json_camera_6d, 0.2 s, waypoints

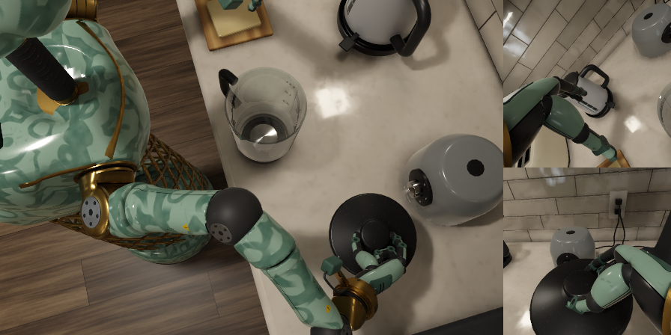R 205 116 762, 0 -56 83, 100 0 0, 30, tips 12 11 105, 12 69 105, 5 38 53. L 49 -262 709, 0 24 97, -96 27 -6, 81, tips 13 10 103, 18 -89 104, 3 -89 105. Camera 933, -1 -24 -97
{"right": {"position": [0.205, 0.116, 0.762], "rotation": [-0.001, -0.831, -0.557, 1.000, -0.001, 0.000], "gripper": 0.030, "thumb": [0.012, 0.011, 0.105], "index": [0.012, 0.069, 0.105], "middle": [0.005, 0.038, 0.053]}, "left": {"position": [0.049, -0.262, 0.709], "rotation": [0.276, 0.933, -0.233, -0.961, 0.269, -0.062], "gripper": 0.081, "thumb": [0.013, 0.010, 0.103], "index": [0.018, -0.089, 0.104], "middle": [0.003, -0.089, 0.105]}}

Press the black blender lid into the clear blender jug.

{"right": {"position": [0.205, 0.116, 0.761], "rotation": [-0.004, -0.829, -0.559, 1.000, -0.004, -0.002], "gripper": 0.015, "thumb": [0.014, 0.030, 0.102], "index": [0.014, 0.049, 0.103], "middle": [0.005, 0.038, 0.053]}, "left": {"position": [0.049, -0.262, 0.709], "rotation": [0.276, 0.933, -0.233, -0.961, 0.269, -0.062], "gripper": 0.081, "thumb": [0.013, 0.010, 0.103], "index": [0.018, -0.089, 0.104], "middle": [0.003, -0.089, 0.105]}}
